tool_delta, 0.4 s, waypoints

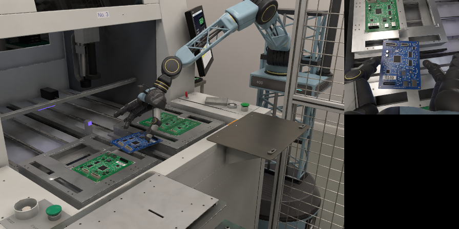R -133 545 1256, -47 78 -40, -66 -1 76, 115, tips 0 -70 176, 30 125 157, 0 68 178, -30 124 157. Camera 1472, 0 36 93, 100 0 0

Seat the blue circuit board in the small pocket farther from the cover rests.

R483502520500498500501t500499500i500500500m500500500r500500501
